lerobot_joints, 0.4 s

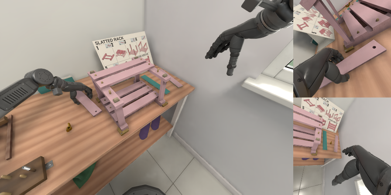R joints 128 68 -78 109 -92 94 -140, 467 -327 1088, 0 0 -100, 100 0 0, 96, tips 15 -12 123, 21 106 124, 4 106 125, -13 107 122, -28 104 102. L joints 86 43 -76 64 101 -59 -37, 650 261 798, 0 0 -100, -63 78 0, 57, tips 15 -11 124, 21 -82 126, 4 -83 125, -13 -83 121, -27 -85 109. Torso joints 179. Base. Camera 164 -15 1262, 69 -14 -71, -17 -99 3
{"right_j1.pos": 127.6, "right_j2.pos": 68.4, "right_j3.pos": -77.8, "right_j4.pos": 108.9, "right_j5.pos": -92.2, "right_j6.pos": 94.5, "right_j7.pos": -140.0, "right_grip.pos": 100, "right_thumb_x.pos": 15.0, "right_thumb_y.pos": -12.0, "right_thumb_z.pos": 123.1, "right_index_x.pos": 21.1, "right_index_y.pos": 105.7, "right_index_z.pos": 124.2, "right_middle_x.pos": 4.0, "right_middle_y.pos": 106.3, "right_middle_z.pos": 125.3, "right_ring_x.pos": -12.5, "right_ring_y.pos": 106.7, "right_ring_z.pos": 121.6, "right_little_x.pos": -28.1, "right_little_y.pos": 104.4, "right_little_z.pos": 102.2, "left_j1.pos": 86.5, "left_j2.pos": 43.5, "left_j3.pos": -76.1, "left_j4.pos": 64.3, "left_j5.pos": 100.6, "left_j6.pos": -59.3, "left_j7.pos": -37.1, "left_grip.pos": 59, "left_thumb_x.pos": 15.1, "left_thumb_y.pos": -10.9, "left_thumb_z.pos": 124.1, "left_index_x.pos": 21.0, "left_index_y.pos": -82.3, "left_index_z.pos": 125.5, "left_middle_x.pos": 4.1, "left_middle_y.pos": -82.6, "left_middle_z.pos": 124.9, "left_ring_x.pos": -12.7, "left_ring_y.pos": -83.1, "left_ring_z.pos": 121.4, "left_little_x.pos": -27.0, "left_little_y.pos": -84.5, "left_little_z.pos": 108.9, "t1.pos": 179.4, "forward.pos": 0.0, "left.pos": 0.0, "turn_left.pos": 0.0}

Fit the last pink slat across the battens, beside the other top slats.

{"right_j1.pos": 127.6, "right_j2.pos": 68.4, "right_j3.pos": -77.9, "right_j4.pos": 108.8, "right_j5.pos": -92.2, "right_j6.pos": 94.4, "right_j7.pos": -140.0, "right_grip.pos": 100, "right_thumb_x.pos": 14.9, "right_thumb_y.pos": -12.0, "right_thumb_z.pos": 123.1, "right_index_x.pos": 21.1, "right_index_y.pos": 105.6, "right_index_z.pos": 124.2, "right_middle_x.pos": 3.9, "right_middle_y.pos": 106.3, "right_middle_z.pos": 125.3, "right_ring_x.pos": -12.6, "right_ring_y.pos": 106.7, "right_ring_z.pos": 121.6, "right_little_x.pos": -28.2, "right_little_y.pos": 104.3, "right_little_z.pos": 102.2, "left_j1.pos": 85.8, "left_j2.pos": 43.4, "left_j3.pos": -75.9, "left_j4.pos": 64.0, "left_j5.pos": 100.6, "left_j6.pos": -58.7, "left_j7.pos": -37.6, "left_grip.pos": 52, "left_thumb_x.pos": 15.3, "left_thumb_y.pos": -16.0, "left_thumb_z.pos": 124.1, "left_index_x.pos": 20.7, "left_index_y.pos": -78.1, "left_index_z.pos": 125.5, "left_middle_x.pos": 4.1, "left_middle_y.pos": -79.5, "left_middle_z.pos": 124.9, "left_ring_x.pos": -12.6, "left_ring_y.pos": -78.7, "left_ring_z.pos": 121.4, "left_little_x.pos": -27.1, "left_little_y.pos": -79.7, "left_little_z.pos": 108.9, "t1.pos": 179.3, "forward.pos": 0.0, "left.pos": 0.2, "turn_left.pos": 0.0}
